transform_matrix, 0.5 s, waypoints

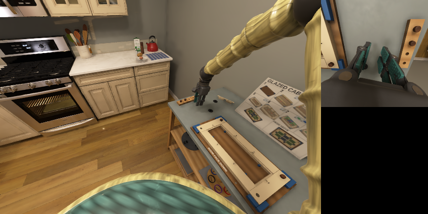R 804 -46 98, -1 -1 -100, 88 47 -1, 30. Base. Camera 129 27 618, 69 23 -68, 32 -95 0
matrix: -0.472 0.882 -0.007 0.804 0.882 0.472 -0.006 -0.046 -0.002 -0.009 -1.000 0.098; gripper: 0.030
base: 0.000 0.000 0.000

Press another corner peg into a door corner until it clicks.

matrix: -0.445 0.895 -0.001 0.886 0.895 0.445 -0.003 0.054 -0.003 -0.002 -1.000 0.077
